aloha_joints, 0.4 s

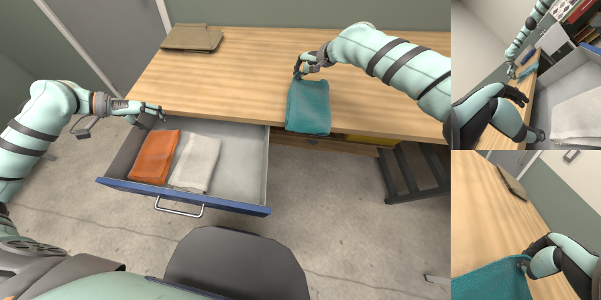R joints 96 43 -76 54 102 -48 15, 761 -133 855, 10 6 -99, 87 49 12, 0, tips 16 38 102, 18 47 105, 7 44 104. L joints 10 70 14 113 134 -74 -27, 455 312 872, 15 -30 -94, -42 84 -34, 53, tips 13 -6 105, 18 -72 105, 4 -72 105. Torso joints 141. Base. Head 12 46. Camera 206 17 1230, 47 14 -87, 19 -98 -5
[0.174, 1.228, 0.246, 1.979, 2.344, -1.294, -0.466, 0.66, 0.013, -0.006, 0.105, 0.018, -0.072, 0.105, 0.004, -0.072, 0.105, 1.676, 0.748, -1.330, 0.935, 1.789, -0.829, 0.261, 0.00, 0.016, 0.038, 0.102, 0.018, 0.047, 0.105, 0.007, 0.044, 0.104, 0.141, 0.000, 0.000, 0.000, 0.201, 0.800]

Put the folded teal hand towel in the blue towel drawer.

[0.174, 1.227, 0.246, 1.980, 2.344, -1.293, -0.466, 0.66, 0.013, -0.006, 0.105, 0.018, -0.072, 0.105, 0.004, -0.072, 0.105, 1.670, 0.697, -1.327, 0.859, 1.794, -0.835, 0.237, 0.00, 0.019, 0.069, 0.081, 0.016, 0.021, 0.090, 0.005, 0.034, 0.098, 0.141, 0.000, 0.000, 0.000, 0.200, 0.800]
